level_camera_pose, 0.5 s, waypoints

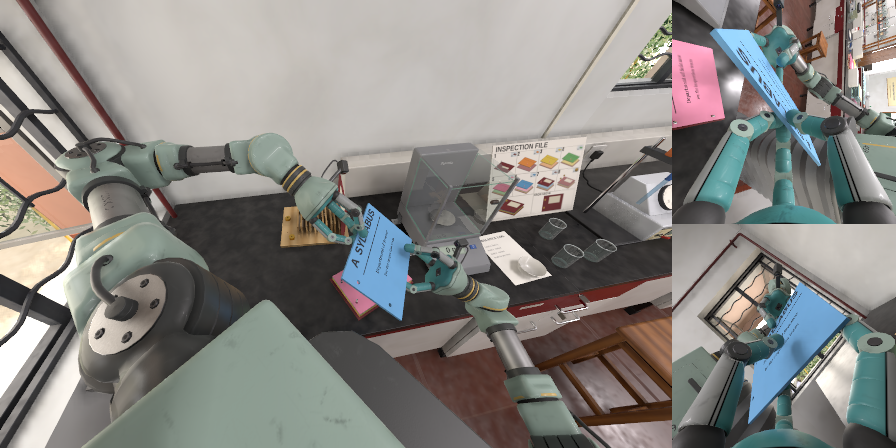R 159 399 309, -84 -47 28, -44 88 15, 68, tips 0 -8 147, 51 29 147, -51 30 147. L 45 345 310, 75 54 -38, 52 -84 -17, 0, tips 0 11 146, 4 -5 146, -6 -5 145. Base. Head 43 45. Camera 1528, 0 71 70, 100 0 0
R540600327416453528456588515068t500500500i500500500m500500500 L511586328575554462552416483000t500500500i500500500m500500500 B500500500 E500500

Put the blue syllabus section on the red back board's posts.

R539600327416453529456588516049t500524483i485491500m515491500 L511586328575554462552416483024t500477485i475517476m526516477
